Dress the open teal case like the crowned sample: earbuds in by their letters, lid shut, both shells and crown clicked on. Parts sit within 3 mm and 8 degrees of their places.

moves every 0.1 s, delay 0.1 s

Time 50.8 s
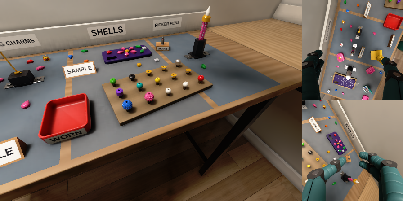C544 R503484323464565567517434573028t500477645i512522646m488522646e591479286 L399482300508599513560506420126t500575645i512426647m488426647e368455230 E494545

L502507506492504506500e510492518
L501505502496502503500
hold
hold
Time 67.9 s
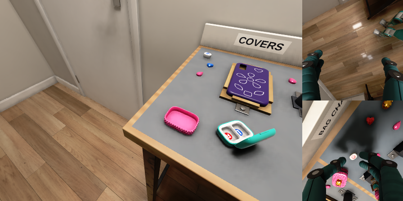C545 R623538290500600500514500401028t500477645i512522646m488522646e639445227 L402489304500600500552500415126t500575645i512426647m488426647e373456240 E494545

R501500500500534500500
R501500500500533500500
R501501500500531501500
R501501500500526501500
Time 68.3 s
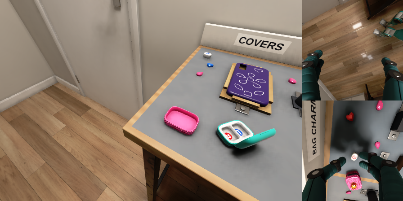C545 R623539290500600500464500407028t500477645i512522646m488522646e639445227 L402489304500600500552500415126t500575645i512426647m488426647e373456240 E494545

R501500500500522501500
R501500500500517500500
R501500500500512500500
R500501500500506500500
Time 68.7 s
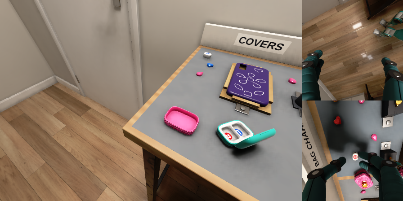C545 R623539290500600500438500421028t500477645i512522646m488522646e639445227 L402489304500600500552500415126t500575645i512426647m488426647e373456240 E494545

hold
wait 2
R499501500
R498503500
R497505500
